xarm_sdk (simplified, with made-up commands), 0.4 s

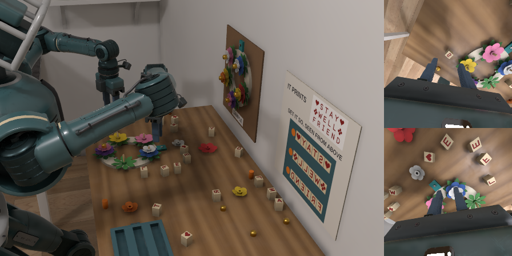R 451 57 77, 0 0 -100, -58 -82 -1, 28. L 364 267 97, 0 1 -100, 25 -97 -1, 50. Base. Camera 28 -1060 753, 39 79 -48, 90 -43 1
right.set_servo_cartesian([450.9, 57.4, 76.6, -179.7, 0.0, -35.4])
right.set_gripper_position(214)
left.set_servo_cartesian([364.4, 267.3, 97.3, -179.6, -0.1, 14.5])
left.set_gripper_position(388)
base.move(0.0, 0.0, 0.0)

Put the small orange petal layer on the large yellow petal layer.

right.set_servo_cartesian([468.2, -38.6, 75.9, -180.0, 0.0, -30.2])
right.set_gripper_position(191)
left.set_servo_cartesian([344.7, 164.5, 92.5, -179.7, 0.2, 9.9])
base.move(-0.2, 0.1, 0.0)
